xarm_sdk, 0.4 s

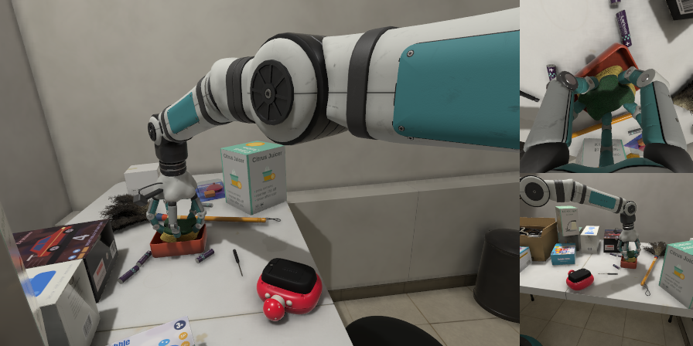R 707 -461 805, 12 -9 -99, 34 -93 13, 57, tips 0 -33 147, 40 -13 148, 22 31 148, -22 31 148, -41 -14 148. Camera 319 89 1129, 27 -91 -30, -96 -27 -6
arm.set_servo_cartesian([707.5, -461.4, 805.4, 172.5, -4.6, 20.8])
arm.set_gripper_position(305)
arm.move_thumb(0.0, -33.3, 147.1)
arm.move_index(39.7, -13.5, 148.0)
arm.move_middle(21.6, 30.8, 147.7)
arm.move_ring(-21.7, 31.2, 147.6)
arm.move_little(-40.7, -14.3, 147.9)

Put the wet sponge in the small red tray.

arm.set_servo_cartesian([707.4, -461.4, 805.5, 172.5, -4.6, 20.8])
arm.set_gripper_position(628)
arm.move_thumb(0.0, -65.4, 146.5)
arm.move_index(65.2, -20.7, 146.1)
arm.move_middle(41.0, 56.1, 146.0)
arm.move_ring(-39.9, 54.7, 146.8)
arm.move_little(-64.7, -21.1, 146.1)
